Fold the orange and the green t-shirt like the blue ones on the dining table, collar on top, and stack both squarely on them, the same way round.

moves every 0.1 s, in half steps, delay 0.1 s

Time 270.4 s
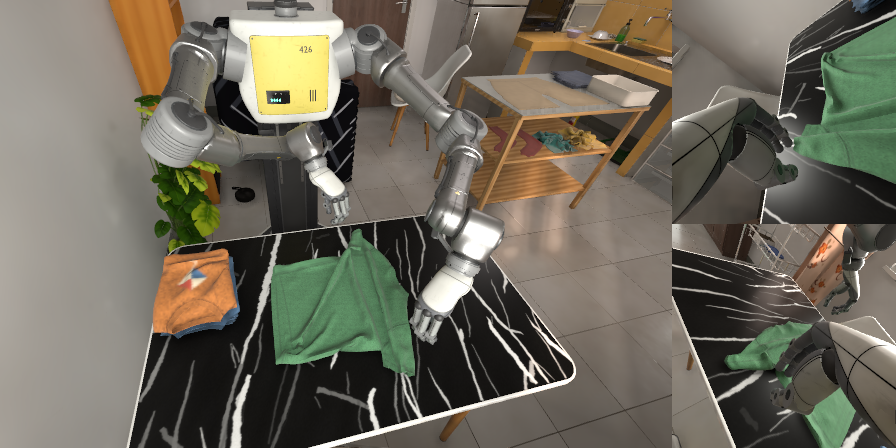C542 R503652432500600500571500430026t515529634i525572635m507572635r488573631e424570393 L557653344509599490573500568026t515471635i525428635m507428635r489428631e586592450

R471478476500488500500 L531472538506510505500
R469482477500488497500e447466495 L535480539503512505500
R464488481500490497500e444478498 L540488540503514505500
R463492482498490496500e440486500 L542494540503516505500
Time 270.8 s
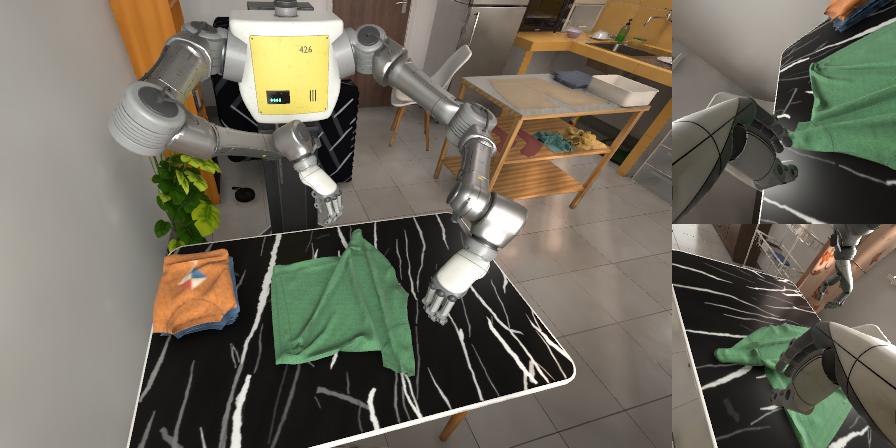C542 R497647426501600499577499436026t515529634i525572635m507572635r488573631e413563392 L564647352505600493579500562026t515471635i525428635m507428635r489428631e593589455

R464492481498488496500e439486502 L541494539502516507500
R464492481497488497500 L541494539502516507500e513492513
R463492482497490497500 L542494540503516505500
R463492482500490497500 L542494540503516505500
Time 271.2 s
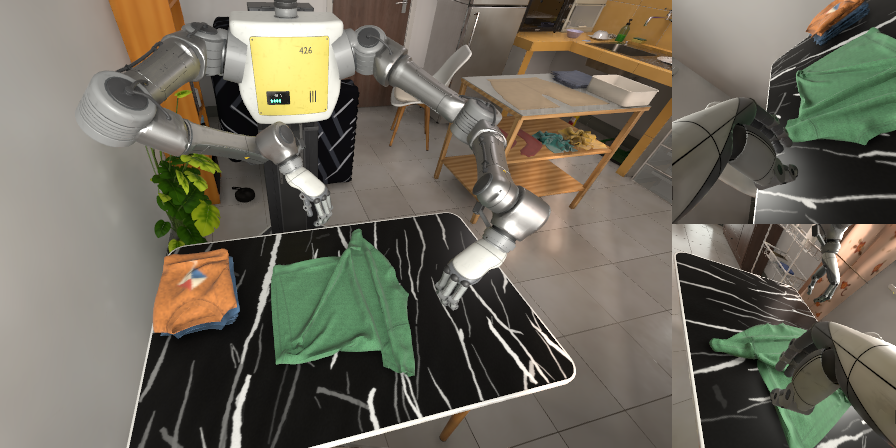C542 R489646422503600498582496443026t515529634i525572635m507572635r488573631e400559392 L573647360500600493585503552026t515471635i525428635m507428635r489428631e598587461

R463492482500488497500 L541496539502516507500
R463492482498488496500 L542494537502516507500
R464492481498488496500 L541494539503514505500
R462492480498488496500e442476517 L541494539502514504500
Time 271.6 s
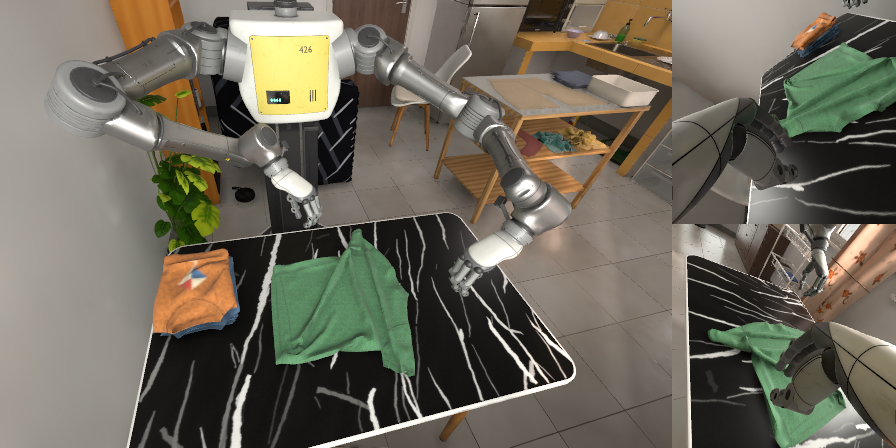C542 R483644418505600497586494449026t515529634i525572635m507572635r488573631e386557395 L581646367496600495590506543026t515471635i525428635m507428635r489428631e600586464

R466492482500490497500e449480518 L539494537502514504500
R479494491e468488510 L522496523
R491496498500498500500 L506496508502504501500
hold
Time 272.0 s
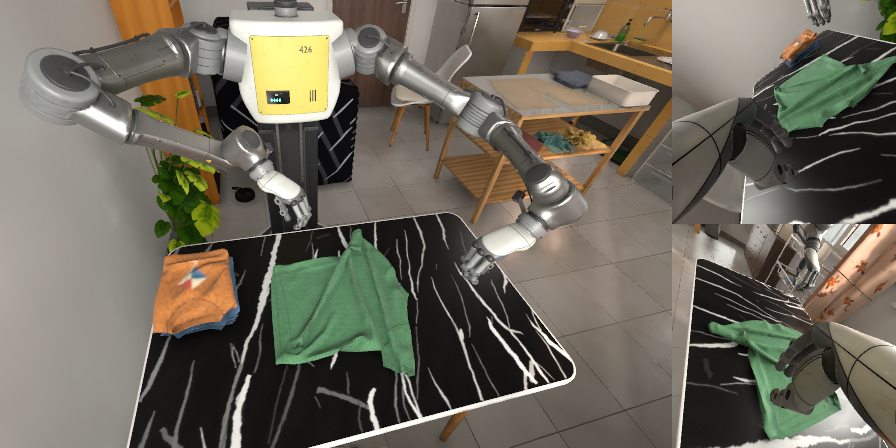C542 R475643414508600497590491457026t515529634i525572635m507572635r488573631e376553398 L590645375492600496594509533026t515471635i525428635m507428635r489428631e602586466

hold
hold
hold
R519504502500492500500t500502500r500498500 L484502497501500498500t500498500r500501500
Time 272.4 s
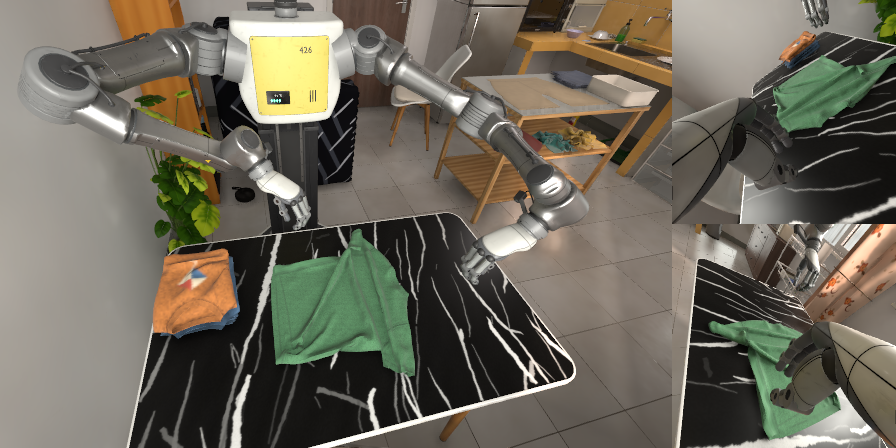C542 R475643414508600496590492457026t515529634i525572635m507572635r488573631e376553398 L590645375492600497594509532026t515471635i525428635m507428635r489428631e602586466

R540510502499484502500t501507498i500497499m500498499 L469508493501502498500t501493498i500503499m500502499
R548510501499482502500t500501500i500499500m500499500r500499500 L465512489500504497500t500499500i500501500m500501500r500501500
R548510501500482503500t500504500i500498500m500499500 L465510489500504497500m500501500
R547508502500480503500t501511498i499495499m500497500e557490487 L464508491500504497500e484502479
